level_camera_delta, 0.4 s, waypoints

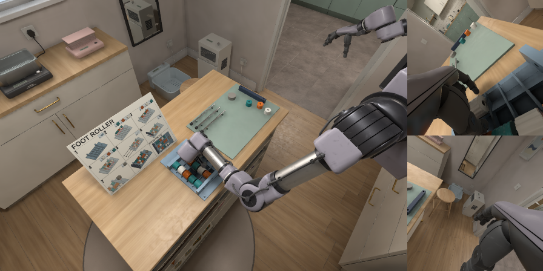R 658 637 986, 0 100 0, -50 0 86, 96, tips 15 -12 123, 26 105 124, 5 106 125, -16 106 122, -40 102 103. L -20 952 573, -16 97 16, -57 4 -82, 33, tips 15 -13 124, 23 -79 126, 5 -43 74, -11 -40 66, -27 -38 59. Base. Camera 1837, 0 81 58, 100 0 0

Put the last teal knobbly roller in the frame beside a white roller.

L518464545497482489501t500500500i500500500m500500499r500500500l500500500 B500500500
